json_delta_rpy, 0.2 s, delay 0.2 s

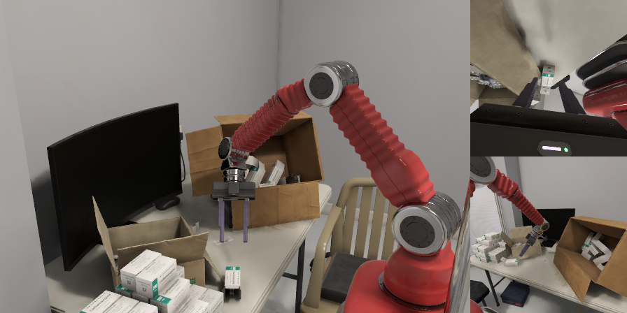R 519 -7 852, -26 56 -79, -91 -40 1, 57. Camera 47 1011 1490, 40 -86 -32, -91 -42 0

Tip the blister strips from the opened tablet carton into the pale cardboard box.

{"arm": {"position": {"x": -7.5, "y": 16.2, "z": -21.7}, "rotation": {"roll": -0.1, "pitch": 0.4, "yaw": -0.2}, "grip": 0.40}}
